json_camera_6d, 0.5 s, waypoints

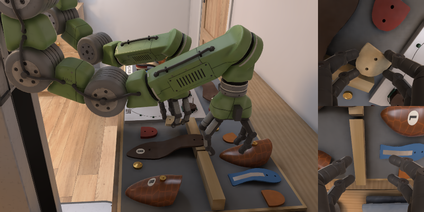R 166 99 737, -1 88 48, 99 -4 9, 59, tips 19 -38 147, 18 37 147, -18 37 146, -18 -37 147. L 49 42 978, 0 88 48, -50 -42 76, 40, tips 19 29 146, 18 -27 146, -18 -28 146, -18 29 146. Base. Camera 565, 1 -88 -48
{"right": {"position": [0.166, 0.099, 0.737], "rotation": [-0.102, -0.481, 0.871, 0.995, -0.039, 0.095], "gripper": 0.059, "thumb": [0.019, -0.038, 0.147], "index": [0.018, 0.037, 0.147], "middle": [-0.018, 0.037, 0.146], "ring": [-0.018, -0.037, 0.147]}, "left": {"position": [0.049, 0.042, 0.978], "rotation": [-0.863, 0.241, -0.444, -0.505, -0.416, 0.756], "gripper": 0.040, "thumb": [0.019, 0.029, 0.146], "index": [0.018, -0.027, 0.146], "middle": [-0.018, -0.028, 0.146], "ring": [-0.018, 0.029, 0.146]}, "base": [0.000, 0.000, 0.000]}

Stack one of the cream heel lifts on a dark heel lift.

{"right": {"position": [0.166, 0.098, 0.737], "rotation": [-0.102, -0.480, 0.872, 0.995, -0.039, 0.095], "gripper": 0.059, "thumb": [0.019, -0.038, 0.147], "index": [0.018, 0.037, 0.147], "middle": [-0.018, 0.037, 0.146], "ring": [-0.018, -0.038, 0.147]}, "left": {"position": [0.099, -0.038, 1.044], "rotation": [-0.780, 0.293, -0.552, -0.625, -0.381, 0.681], "gripper": 0.024, "thumb": [0.019, 0.026, 0.145], "index": [0.018, -0.024, 0.145], "middle": [-0.018, -0.023, 0.145], "ring": [-0.018, 0.023, 0.145]}, "base": [0.000, 0.000, 0.000]}
